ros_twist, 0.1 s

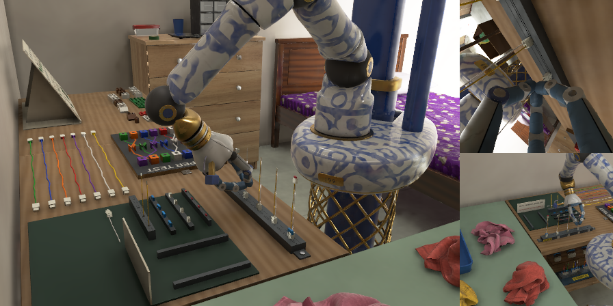R 368 -109 53, -56 36 -74, -13 -93 -35, 0, tips 0 -8 147, 5 3 145, -8 5 147. Camera 1073 298 430, -79 -50 -36, -54 84 1

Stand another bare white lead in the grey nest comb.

twist: {linear: {x: 0.000, y: 0.000, z: 0.000}, angular: {x: 0.00, y: 0.00, z: 0.00}}
gripper: {position: 0.003}
thumb: {thumb_x: 0.000, thumb_y: -0.016, thumb_z: -0.006}
index: {index_x: 0.009, index_y: 0.000, index_z: -0.001}
middle: {middle_x: -0.012, middle_y: 0.001, middle_z: -0.008}
